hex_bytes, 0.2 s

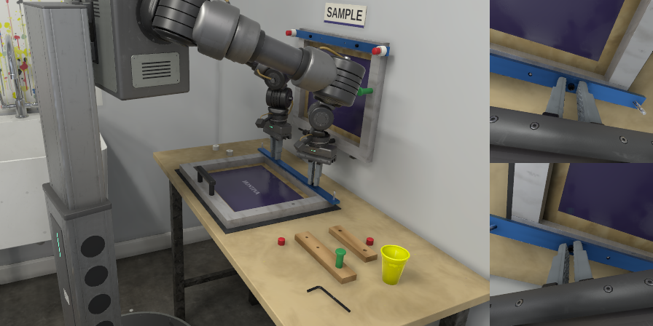R 228 554 1238, -1 100 0, -83 0 56, 9. L 125 554 1454, 0 100 0, -48 0 87, 17. Base. Camera 602, 1 37 93, 100 -3 0

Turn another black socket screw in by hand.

8008008008007FF813C8C800800800801800813D3E800800800
